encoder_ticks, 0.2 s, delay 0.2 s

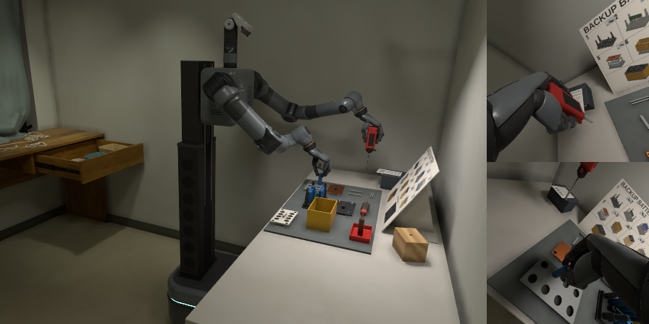R joints 48 9 -83 88 11 -80 91, 475 158 79, -1 1 -100, 100 8 -1, 9, tips 16 35 123, 25 62 124, 6 59 124, -13 41 58. L joints 37 41 -26 91 28 -77 40, 694 284 243, 1 2 -100, -99 -16 -2, 36, tips 13 -21 123, 26 -72 125, 6 -74 125, -14 -67 121. Torso joints 690. Base. Camera 654 -1564 613, -31 91 -28, 94 33 3
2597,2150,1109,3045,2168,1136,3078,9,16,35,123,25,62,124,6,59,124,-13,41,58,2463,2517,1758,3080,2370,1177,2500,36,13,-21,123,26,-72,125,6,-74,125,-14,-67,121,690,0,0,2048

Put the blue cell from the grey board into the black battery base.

2625,2166,1146,3116,2202,1071,3058,0,18,48,119,24,54,122,6,53,122,-13,42,56,2462,2517,1758,3083,2369,1176,2501,21,19,-53,113,24,-52,120,6,-60,120,-15,-67,121,692,0,0,2048
